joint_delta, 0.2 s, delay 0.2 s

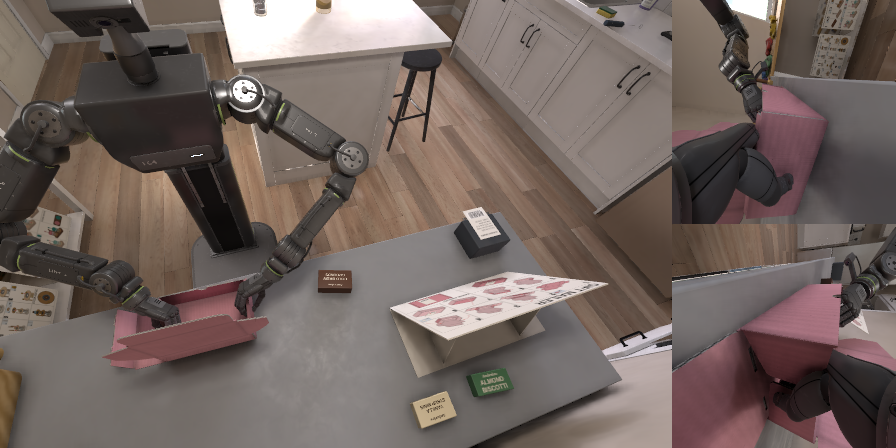R joints 38 51 -71 115 16 -36 -21, 498 -118 844, 74 -14 -66, 11 99 -9, 0, tips 13 37 102, 16 48 105, 3 47 105, -11 45 103, -23 45 92. L joints 58 54 -92 106 91 -13 -75, 485 98 850, 57 -22 -79, 14 97 -17, 4, tips 9 -33 101, 18 -49 103, 4 -50 103, -10 -50 102, -24 -52 92. Torso joints 742. Base. Camera 787 193 1689, -50 22 -84, 30 95 7

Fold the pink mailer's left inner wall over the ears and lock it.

R502499500498502500499500t502516492i501486494m500497498r500499500l500500500 L486487503480525504462497t505485494i499507497m500502499r500504498l500501499 T499 B500500500
